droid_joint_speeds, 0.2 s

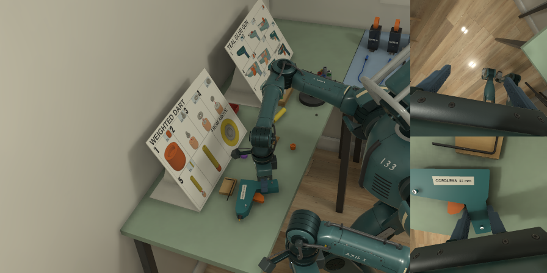R joints 103 43 -102 111 -82 85 -108, 419 -161 851, 0 -1 -100, -9 -100 1, 35. L joints 144 54 -126 90 119 -100 29, 440 346 1043, 0 0 -100, 0 -100 0, 110. Torso joints 262. Base. Camera 637 961 2068, -3 -76 -65, -99 13 -10

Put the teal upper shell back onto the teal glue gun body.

[-0.01, 0.01, -0.01, 0.03, -0.01, -0.01, 0.02, 0.58, 0.00, 0.00, 0.00, 0.00, 0.00, 0.00, 0.00, 0.00, 0.000, 0.000, 0.000, 0.00]
